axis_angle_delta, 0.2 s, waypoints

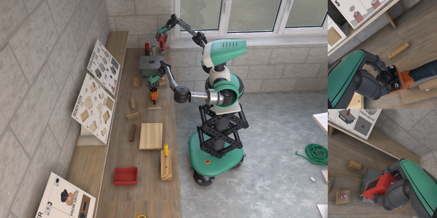R 459 -412 1214, 0 -1 -100, 95 -31 1, 35, tips 18 21 124, 20 72 126, 4 71 125, -13 68 121, -28 68 109. L 544 -99 984, 0 -1 -100, -99 -13 0, 28, tips 15 -24 124, 24 -67 125, 6 -67 125, -10 -40 60, -21 -40 54. Base. Camera 475 1514 2256, 0 -73 -69, -100 3 -3

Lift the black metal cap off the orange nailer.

right position: 0.0 0.1 0.1; rotation: 0.19 0.50 0.84 0.5; gripper: 2.1; thumb: 0.2 4.1 -1.6; index: 0.0 -2.3 -0.7; middle: 0.1 -1.2 -0.3; ring: 0.1 -0.4 -0.1; little: 0.0 0.0 0.0
left position: 0.0 0.0 0.8; rotation: 0.16 -0.96 -0.21 0.1; gripper: 1.4; thumb: 0.1 -2.1 -0.6; index: -0.2 1.0 -0.2; middle: 0.0 1.1 -0.4; ring: -0.1 -0.2 -0.4; little: 0.0 -0.1 -0.2
base: 0.0 -0.1 0.0
